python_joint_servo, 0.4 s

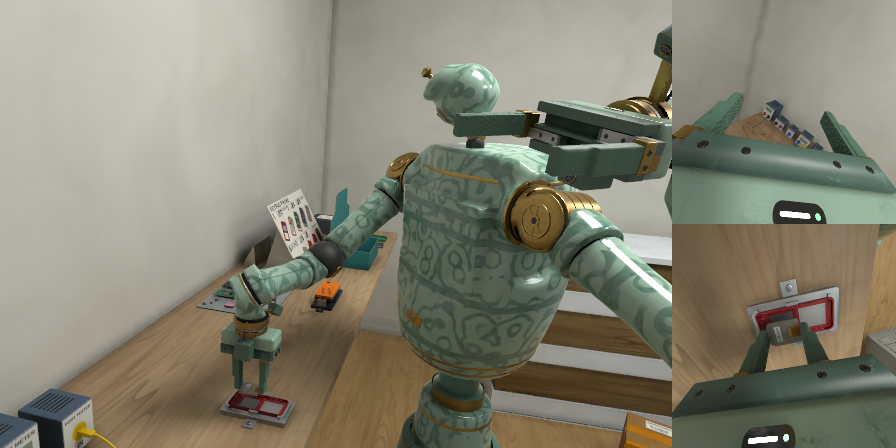R joints 50 -1 -48 66 75 -123 31, 501 -27 58, -1 0 -100, -82 57 1, 42. L joints 9 65 57 127 -132 86 -1, 394 483 594, 100 -3 -7, -2 -99 16, 110. Torso joints 394. Base. Camera 666 784 608, -37 -90 -24, -93 36 6
right.servo_j([0.869, -0.009, -0.844, 1.154, 1.307, -2.140, 0.540])
right.gripper.move(0.042)
left.servo_j([0.156, 1.141, 1.003, 2.212, -2.298, 1.495, -0.009])
left.gripper.move(0.110)
torso.move(0.394)
base.move(0.000, 0.000, 0.000)

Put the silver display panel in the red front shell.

right.servo_j([0.857, -0.007, -0.852, 1.131, 1.268, -2.077, 0.492])
right.gripper.move(0.040)
left.servo_j([0.156, 1.141, 1.002, 2.212, -2.297, 1.494, -0.009])
